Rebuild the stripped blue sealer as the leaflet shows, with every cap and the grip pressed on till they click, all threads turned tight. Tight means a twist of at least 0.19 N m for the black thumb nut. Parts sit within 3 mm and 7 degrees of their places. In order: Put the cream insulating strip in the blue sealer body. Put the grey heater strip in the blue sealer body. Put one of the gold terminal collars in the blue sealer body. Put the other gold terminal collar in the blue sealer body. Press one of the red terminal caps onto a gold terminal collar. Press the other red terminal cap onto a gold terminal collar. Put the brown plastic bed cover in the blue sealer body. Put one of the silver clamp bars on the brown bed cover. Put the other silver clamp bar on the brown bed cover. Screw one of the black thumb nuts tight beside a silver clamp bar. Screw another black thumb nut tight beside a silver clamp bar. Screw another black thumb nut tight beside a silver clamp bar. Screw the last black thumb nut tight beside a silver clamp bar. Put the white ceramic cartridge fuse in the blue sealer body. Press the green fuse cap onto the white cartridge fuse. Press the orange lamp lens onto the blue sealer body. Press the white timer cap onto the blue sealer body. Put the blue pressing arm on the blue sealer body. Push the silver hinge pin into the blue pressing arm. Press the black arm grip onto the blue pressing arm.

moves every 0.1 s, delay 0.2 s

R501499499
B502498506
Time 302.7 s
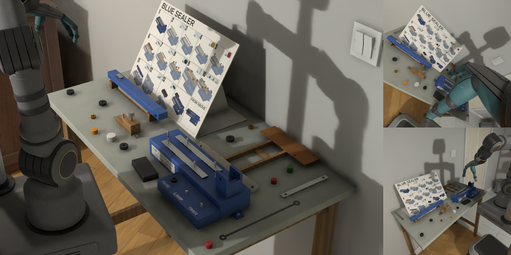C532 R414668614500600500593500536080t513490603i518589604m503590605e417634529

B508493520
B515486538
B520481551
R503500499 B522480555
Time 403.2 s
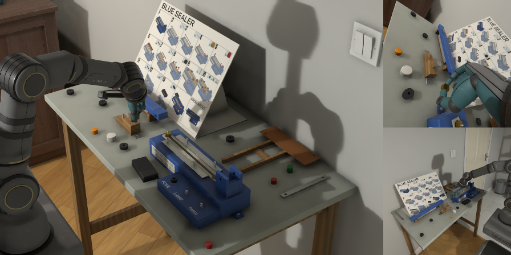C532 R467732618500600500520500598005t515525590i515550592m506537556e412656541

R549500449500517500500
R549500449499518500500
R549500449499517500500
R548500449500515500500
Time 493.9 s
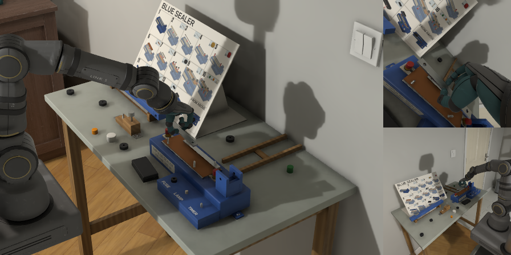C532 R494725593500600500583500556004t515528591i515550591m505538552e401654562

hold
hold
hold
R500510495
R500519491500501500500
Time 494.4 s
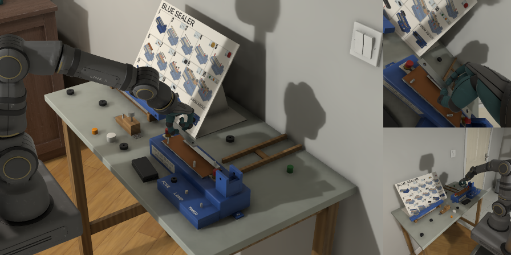C532 R494725592500600500583500556004t515528591i515550591m505538552e401654561

R500525491
R500523495t500517489
R500515498
hold
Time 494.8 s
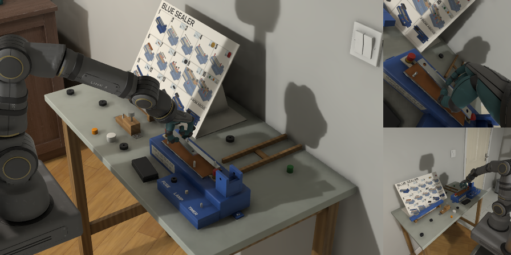C532 R494732590500600500583500556004t515528591i515550591m505538552e403655561

hold
hold
R501500500
hold
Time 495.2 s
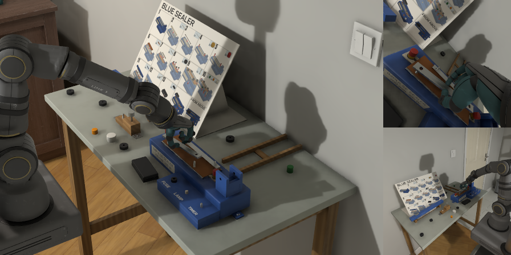C532 R494733590500600500583500556003t513528590i515550591m505538552e403655561

R500500500501502501500
R500500500502505501500
R499501500502507501500
R499501501502507501500
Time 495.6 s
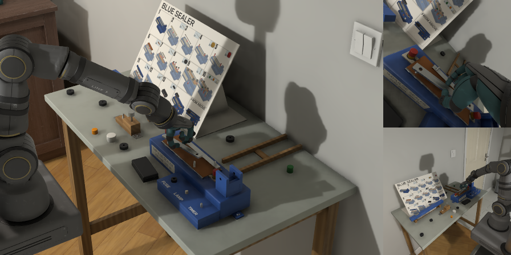C532 R494734590500600501584500555003t513528590i515550591m505538552e404655561

R500502501502505502500
R500503500504502503500
R501503499505501503500
hold
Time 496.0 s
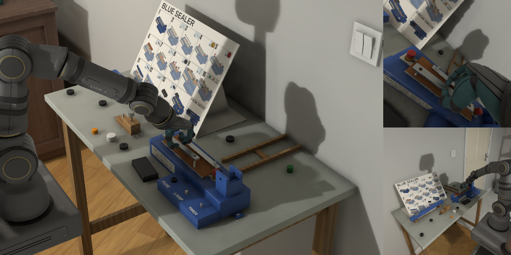C532 R494734590498600504587500548003t513528590i515550591m505538552e403655561

hold
hold
hold
R500500500
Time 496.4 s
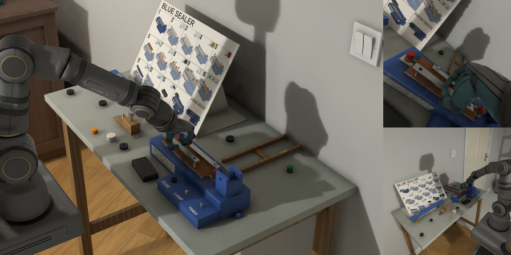C532 R494735590496600507588500548003t512528590i515550591m505538552e404655561

hold
R500501500500501501500
R500503500
R500504500
R500504500
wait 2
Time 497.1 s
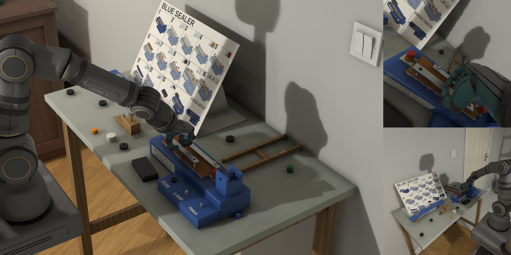C532 R494736590495600507588501547003t512528590i515550591m505538552e404655562

hold
R501501500501500500500
R501502500
R501504500
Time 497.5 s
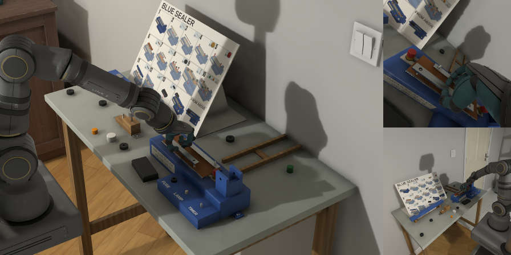C532 R493736590495600507588501547003t512528590i515550591m505538552e405655562

R501505499
R500506500
R500506500
R500506500
